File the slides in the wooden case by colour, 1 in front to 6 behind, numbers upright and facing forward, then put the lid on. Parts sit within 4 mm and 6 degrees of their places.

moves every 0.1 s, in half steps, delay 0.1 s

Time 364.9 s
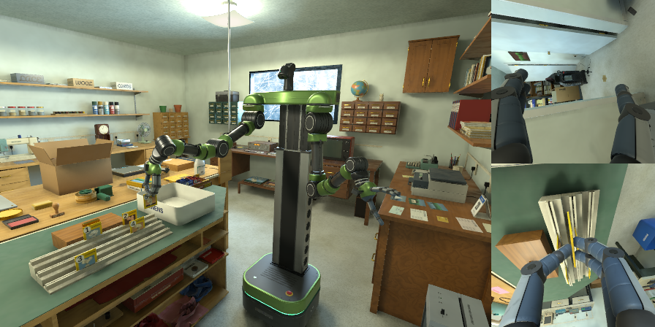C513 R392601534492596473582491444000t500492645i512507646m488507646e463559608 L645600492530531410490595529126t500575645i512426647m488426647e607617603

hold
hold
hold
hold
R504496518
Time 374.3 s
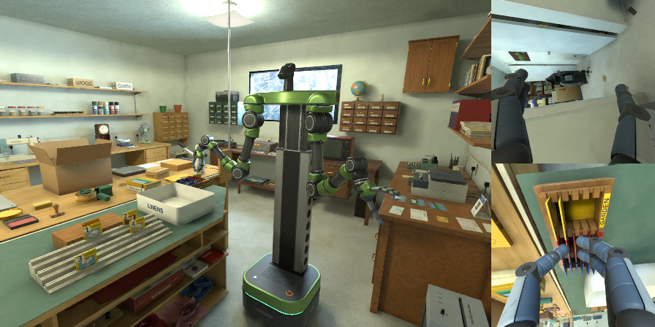C513 R413616707490597476583495445012t500484646i512514647m488514647e495615686 L644600492530531410490595529126t500575645i512426647m488426647e607617603

R490496366
R490498366
R490498366
R490500366498500499500
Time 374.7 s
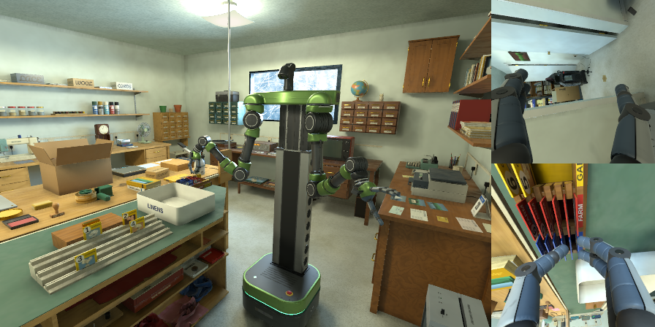C513 R411616687490597476583495445013t500484646i512514647m488514647e497615680 L644600491530531410490595529126t500575645i512426647m488426647e607617603

R490500366
R489498365
R488498367
R490498368
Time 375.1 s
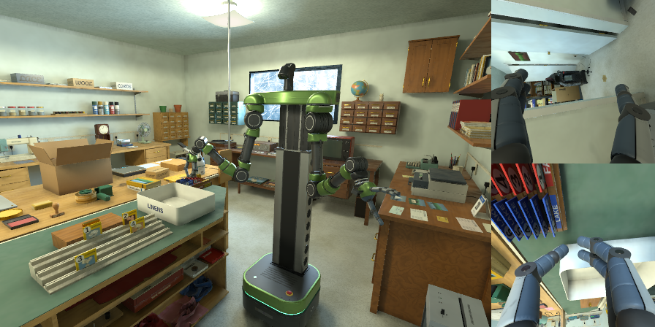C513 R409616663490596476583494445013t500484646i512514647m488514647e495615674 L644600491530531410490595529126t500575645i512426647m488426647e607617603

R490498368496500499500
R490498366
R489498365
R490498366
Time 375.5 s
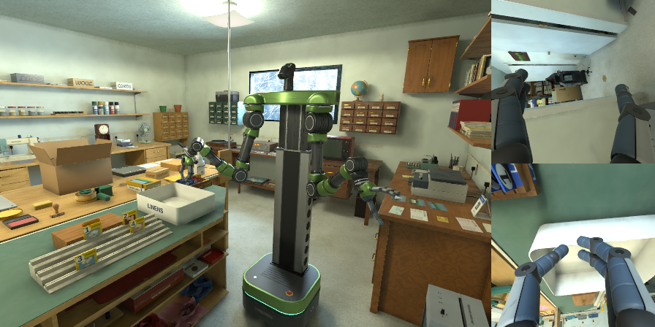C513 R407616639491596475583493445013t500484646i512514647m488514647e490613667 L644600491530531410490595529126t500575645i512426647m488426647e607617603

R490498366
R490498368
R488498367
R488496367
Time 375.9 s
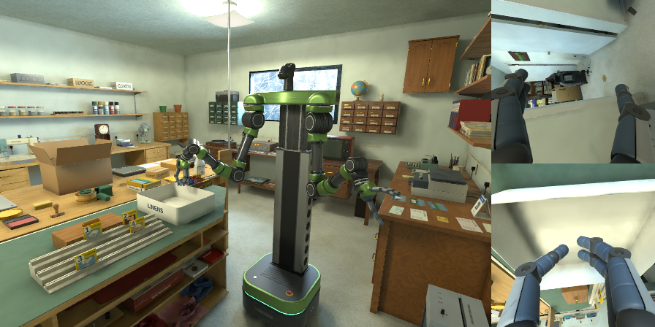C513 R406615616491596475583493445013t500484646i512514647m488514647e484609657 L644600491530531410490595529126t500575645i512426647m488426647e607617603

R490496366
R490498366498502499500
R490498366
R490498368
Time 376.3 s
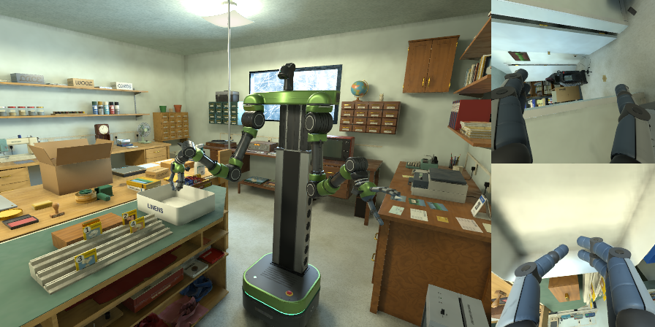C513 R404615592491596474583493444013t500484646i512514647m488514647e479603644 L644600491530531410490595529126t500575645i512426647m488426647e607617603

R490496368497500501500
R490496368
R490496368
R488498367
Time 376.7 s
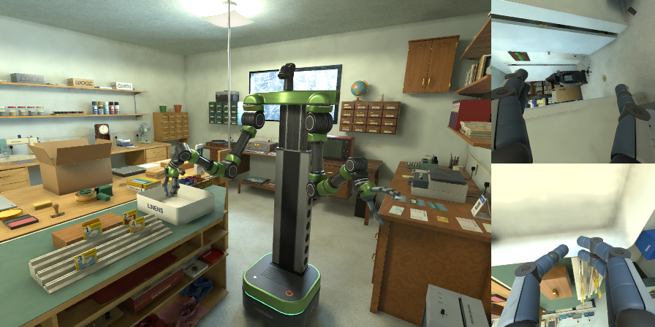C513 R402615568491596474582492444013t500484646i512514647m488514647e474593630 L644600491530531410490595529126t500575645i512426647m488426647e607617603

R490498368496500499500
R489498370
R489496376
R492496400
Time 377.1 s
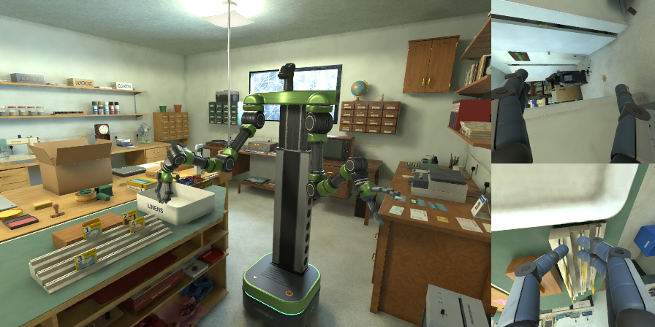C513 R400615545492596473582491444013t500484646i512514647m488514647e470577615 L644600491530531410490595529126t500575645i512426647m488426647e607617603

R497498429
R499498466
R500498487
hold
